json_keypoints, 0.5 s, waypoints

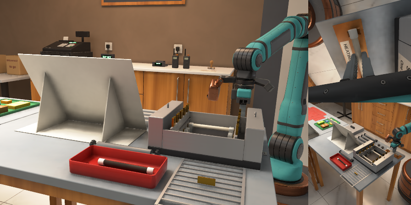R 523 9 22, 0 0 -100, 87 49 0, 12. Camera 1440 533 296, -65 -73 -21, -75 67 3
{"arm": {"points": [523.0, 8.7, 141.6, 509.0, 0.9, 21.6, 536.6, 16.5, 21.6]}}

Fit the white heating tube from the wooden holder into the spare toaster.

{"arm": {"points": [585.1, 18.4, 230.0, 572.7, 11.6, 110.1, 596.9, 25.4, 110.0]}}
